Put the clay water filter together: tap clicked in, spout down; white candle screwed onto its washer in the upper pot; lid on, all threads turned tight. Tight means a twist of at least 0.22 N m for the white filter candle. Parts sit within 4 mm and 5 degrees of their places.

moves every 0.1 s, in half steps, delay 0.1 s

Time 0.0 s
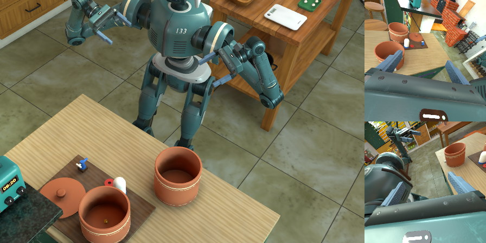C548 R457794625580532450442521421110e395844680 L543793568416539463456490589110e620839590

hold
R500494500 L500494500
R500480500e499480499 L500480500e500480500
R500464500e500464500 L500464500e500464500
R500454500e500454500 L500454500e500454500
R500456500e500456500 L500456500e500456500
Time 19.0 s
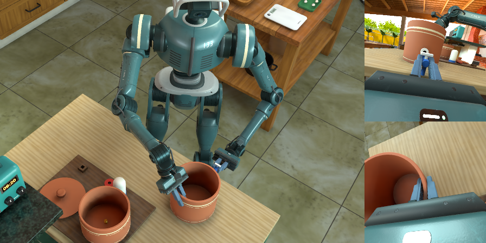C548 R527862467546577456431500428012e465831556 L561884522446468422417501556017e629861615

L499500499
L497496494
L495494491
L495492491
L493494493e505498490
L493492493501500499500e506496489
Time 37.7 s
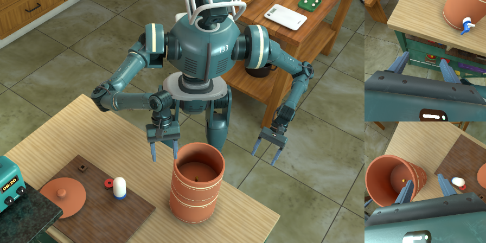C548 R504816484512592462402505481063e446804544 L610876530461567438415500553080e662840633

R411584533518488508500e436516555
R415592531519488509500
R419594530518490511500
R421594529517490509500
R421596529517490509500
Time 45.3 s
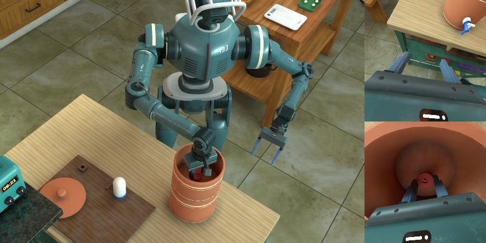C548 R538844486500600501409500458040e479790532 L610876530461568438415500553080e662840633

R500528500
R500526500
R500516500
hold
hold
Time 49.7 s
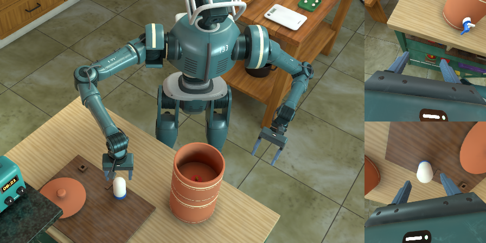C548 R465864492500600500400500493075e429797557 L611876530461568438415500553080e662840633

R501562501
R500556500
R500548500
R500538500500500500500
R500522500
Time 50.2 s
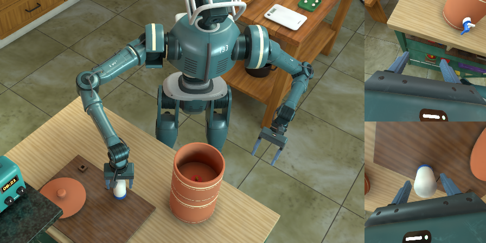C548 R465879492500600500400500492075e431803556 L610876530461568438415500553080e662840633

R500508500
hold
hold
R500500500500500500460
R500500500500500500460
R500500500500500500460
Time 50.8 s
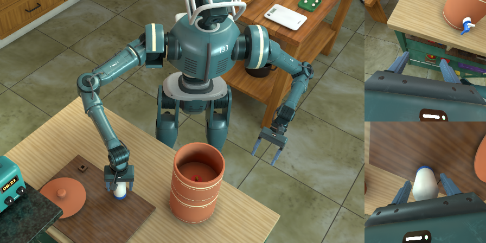C548 R465881492500600500400500492074e431804555 L610876530461568438415500553080e662840633

R500500500500500500460
R500500500500500500460
R500500500500500500460
R500500500500500500490
R500500500500500500490
R500488500500500500490
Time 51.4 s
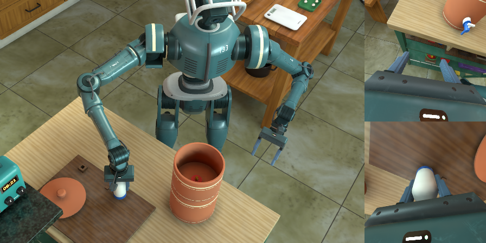C548 R465881492500600500400500492048e431804555 L610876530461568438415500553080e662840633

R503468500500498500500
R509442498500488500500
R520424498500472500500
R531406496500456500500
R540390496501442499500e506456489
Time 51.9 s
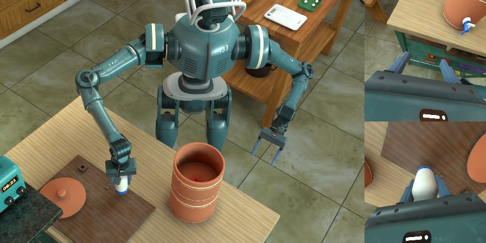C548 R467869492500600500402500479048e431800556 L610876530461568438415500553080e662840633

R544378495501434499500e515452484
R545374497500432500500e518452484
R545380497501436501500e525456480
R547376495501434499500e531454477
R547380495501434499500e537452475
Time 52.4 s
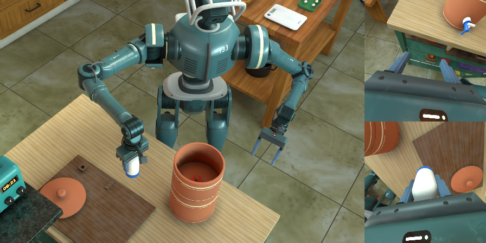C548 R479838491500600500430500428048e434789552 L610876530461568438415500553080e662840633

R550386495501434499500
R555396496500434500500
R563404495500434500500
R578424494500434500500e565450473
R597448490500432500500e578450473
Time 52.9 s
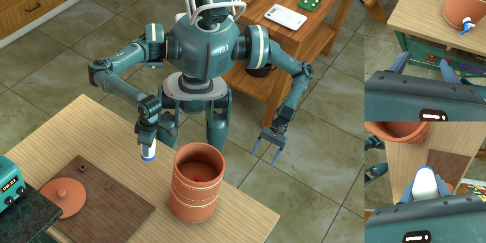C548 R493810490500600500484500401048e446777546 L610876530461568438415500553080e662840633

R612476490500434500500
R624496488501434499500
R625506489501436499500
R622510489500438500500
R601510492499448499500
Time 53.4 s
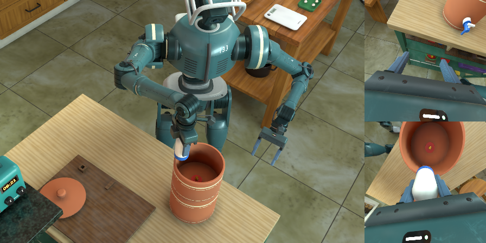C548 R527807487499600501547501412048e475771537 L610876530461568438415500553080e662841633

R573506494499462499500
R540504496499478499500
R517502498500490500500
R506500500
hold
